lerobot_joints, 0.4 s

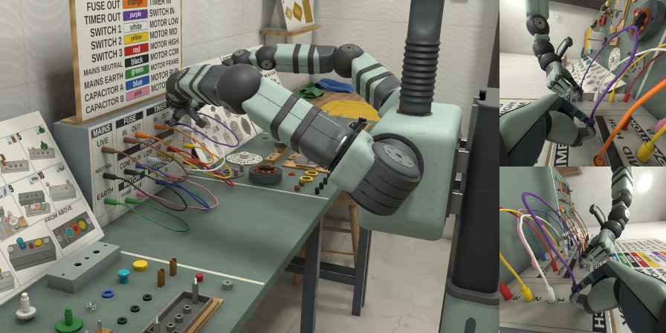R joints 122 44 51 67 9 -48 -121, 657 -227 192, 58 21 -79, -2 97 25, 0, tips 13 31 104, 13 49 106, 5 37 53, -8 36 47. L joints 118 2 54 61 5 -19 -92, 656 -121 186, 58 -20 -79, -1 97 -25, 1, tips 13 -30 104, 14 -49 106, 6 -38 53, -8 -36 47. Torso joints 658. Base. Camera -64 1183 566, 34 -88 -32, -93 -37 3
{"right_j1.pos": 121.8, "right_j2.pos": 43.6, "right_j3.pos": 50.9, "right_j4.pos": 66.8, "right_j5.pos": 8.5, "right_j6.pos": -48.1, "right_j7.pos": -120.6, "right_grip.pos": 0, "right_thumb_x.pos": 13.3, "right_thumb_y.pos": 30.6, "right_thumb_z.pos": 104.1, "right_index_x.pos": 13.1, "right_index_y.pos": 49.1, "right_index_z.pos": 105.9, "right_middle_x.pos": 5.2, "right_middle_y.pos": 37.3, "right_middle_z.pos": 52.9, "right_ring_x.pos": -8.2, "right_ring_y.pos": 36.4, "right_ring_z.pos": 47.0, "left_j1.pos": 118.4, "left_j2.pos": 1.8, "left_j3.pos": 54.2, "left_j4.pos": 61.1, "left_j5.pos": 5.1, "left_j6.pos": -19.3, "left_j7.pos": -92.3, "left_grip.pos": 1, "left_thumb_x.pos": 13.0, "left_thumb_y.pos": -30.4, "left_thumb_z.pos": 104.4, "left_index_x.pos": 14.3, "left_index_y.pos": -49.0, "left_index_z.pos": 106.3, "left_middle_x.pos": 5.9, "left_middle_y.pos": -38.2, "left_middle_z.pos": 53.0, "left_ring_x.pos": -8.4, "left_ring_y.pos": -35.8, "left_ring_z.pos": 46.8, "t1.pos": 658.3, "forward.pos": 0.0, "left.pos": 0.0, "turn_left.pos": 0.0}

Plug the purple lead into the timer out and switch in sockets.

{"right_j1.pos": 121.3, "right_j2.pos": 43.2, "right_j3.pos": 51.0, "right_j4.pos": 65.5, "right_j5.pos": 8.3, "right_j6.pos": -48.7, "right_j7.pos": -120.6, "right_grip.pos": 0, "right_thumb_x.pos": 17.2, "right_thumb_y.pos": 61.7, "right_thumb_z.pos": 87.0, "right_index_x.pos": 20.2, "right_index_y.pos": 18.1, "right_index_z.pos": 88.9, "right_middle_x.pos": 5.1, "right_middle_y.pos": 37.3, "right_middle_z.pos": 53.7, "right_ring_x.pos": -8.2, "right_ring_y.pos": 36.4, "right_ring_z.pos": 47.0, "left_j1.pos": 116.9, "left_j2.pos": 0.9, "left_j3.pos": 53.6, "left_j4.pos": 57.0, "left_j5.pos": 4.5, "left_j6.pos": -21.8, "left_j7.pos": -92.8, "left_grip.pos": 0, "left_thumb_x.pos": 17.0, "left_thumb_y.pos": -61.5, "left_thumb_z.pos": 87.4, "left_index_x.pos": 20.1, "left_index_y.pos": -17.0, "left_index_z.pos": 87.3, "left_middle_x.pos": 5.8, "left_middle_y.pos": -38.2, "left_middle_z.pos": 52.9, "left_ring_x.pos": -8.4, "left_ring_y.pos": -35.8, "left_ring_z.pos": 47.6, "t1.pos": 658.3, "forward.pos": 0.1, "left.pos": 0.0, "turn_left.pos": 0.0}
